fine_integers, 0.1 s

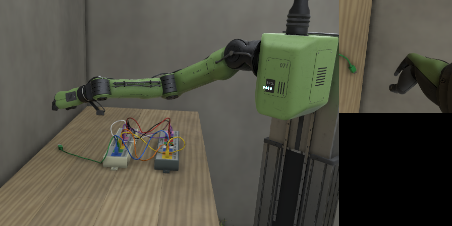R 470 -718 179, -18 -86 -48, 98 -21 2, 17, tips 15 25 124, 15 68 125, 7 44 74, -10 40 66. Base. Camera 1017 530 543, -64 -72 -27, -75 66 4
46974,-71758,17925,17642,14062,-10247,1656,1464,2454,12436,1497,6840,12530,667,4380,7385,-982,4041,6624,0,0,0

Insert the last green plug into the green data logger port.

47591,-71620,13892,18355,14430,-9837,1653,1479,2448,12434,1482,6835,12527,663,4395,7355,-980,4041,6634,-4,0,5
